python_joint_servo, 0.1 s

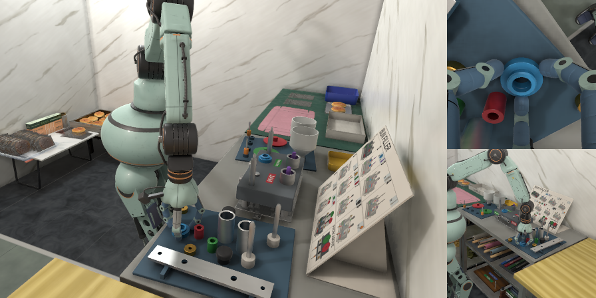R joints 52 50 97 8 30 -166, 309 -420 25, 0 0 -100, -30 95 0, 44, tips 0 -30 146, 26 15 147, -27 15 147. Torso joints 313. Base. Camera 604 -993 543, -29 87 -41, 94 34 5
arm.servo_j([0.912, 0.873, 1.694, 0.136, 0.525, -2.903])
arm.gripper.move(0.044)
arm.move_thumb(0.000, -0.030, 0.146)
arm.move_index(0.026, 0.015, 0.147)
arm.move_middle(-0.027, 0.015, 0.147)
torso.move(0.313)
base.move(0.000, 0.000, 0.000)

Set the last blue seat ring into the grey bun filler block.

arm.servo_j([0.912, 0.852, 1.703, 0.133, 0.537, -2.900])
arm.gripper.move(0.027)
arm.move_thumb(0.000, -0.020, 0.143)
arm.move_index(0.013, 0.007, 0.142)
arm.move_middle(-0.014, 0.008, 0.142)
